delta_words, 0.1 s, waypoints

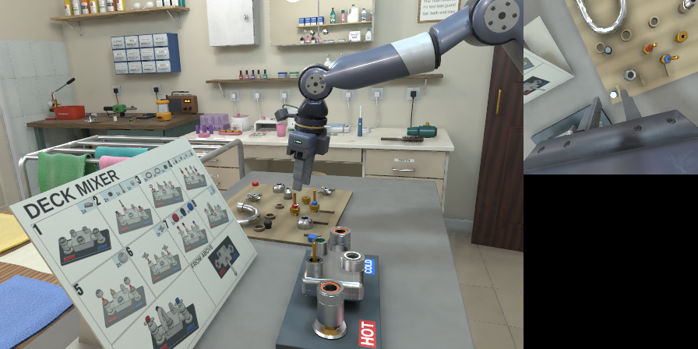R 79 271 845, -14 99 7, 48 0 88, 37. Base. Camera 416, -1 28 96, 100 4 0

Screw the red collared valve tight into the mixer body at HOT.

R down 20 away 110 tipnear 2 ccw 23 tipright 7 B500500500
